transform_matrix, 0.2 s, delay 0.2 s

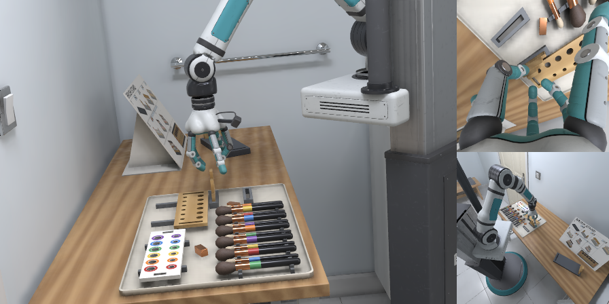R 316 415 112, 0 0 -100, 69 72 0, 32, tips 0 -24 146, 109 -35 133, 14 20 147, -14 19 147, -109 -36 133. Base. Camera -885 1477 571, 70 -66 -26, -70 -71 -10
matrix: -0.724 0.690 0.003 0.316 0.690 0.724 -0.001 0.415 -0.003 0.001 -1.000 0.112; gripper: 0.032; thumb: 0.000 -0.024 0.146; index: 0.109 -0.035 0.133; middle: 0.014 0.020 0.147; ring: -0.014 0.019 0.147; little: -0.109 -0.036 0.133
base: 0.000 0.000 0.000

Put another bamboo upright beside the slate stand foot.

matrix: -0.724 0.690 0.003 0.316 0.690 0.724 -0.001 0.415 -0.003 0.001 -1.000 0.087; gripper: 0.033; thumb: 0.000 -0.025 0.146; index: 0.112 -0.036 0.130; middle: 0.014 0.019 0.146; ring: -0.014 0.019 0.146; little: -0.111 -0.037 0.131
